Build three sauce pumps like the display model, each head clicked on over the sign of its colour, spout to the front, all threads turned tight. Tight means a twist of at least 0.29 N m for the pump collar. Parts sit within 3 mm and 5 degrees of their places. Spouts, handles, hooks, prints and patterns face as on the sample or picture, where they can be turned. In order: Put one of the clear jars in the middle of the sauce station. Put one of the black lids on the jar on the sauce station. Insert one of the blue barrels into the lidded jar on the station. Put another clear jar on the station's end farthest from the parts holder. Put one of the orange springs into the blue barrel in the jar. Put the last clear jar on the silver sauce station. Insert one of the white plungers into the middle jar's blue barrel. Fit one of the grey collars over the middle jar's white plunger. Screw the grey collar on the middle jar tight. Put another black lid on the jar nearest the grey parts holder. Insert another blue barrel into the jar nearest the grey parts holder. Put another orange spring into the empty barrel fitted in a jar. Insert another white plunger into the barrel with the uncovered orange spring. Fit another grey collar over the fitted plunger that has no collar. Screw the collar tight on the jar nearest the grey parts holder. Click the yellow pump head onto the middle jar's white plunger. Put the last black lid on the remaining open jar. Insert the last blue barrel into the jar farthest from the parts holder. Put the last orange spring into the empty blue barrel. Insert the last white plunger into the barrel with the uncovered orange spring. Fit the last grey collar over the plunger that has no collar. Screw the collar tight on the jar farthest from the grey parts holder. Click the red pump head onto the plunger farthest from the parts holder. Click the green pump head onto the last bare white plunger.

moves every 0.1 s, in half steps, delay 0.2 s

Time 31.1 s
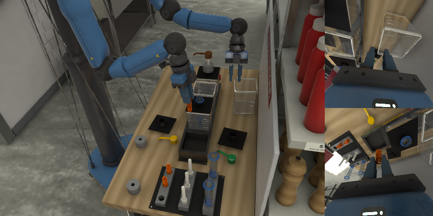C540 R510668458515598491548500588018e431643484 L564690508493594466598500481026e498622565

R535498560501480499500
R525508540501486499500
R512516519
R503518506
R500512500
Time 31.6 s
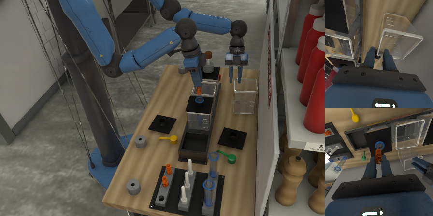C540 R521667478516599495528500596018e438641487 L564691508493594466598500481026e498622564

hold
hold
hold
hold
hold
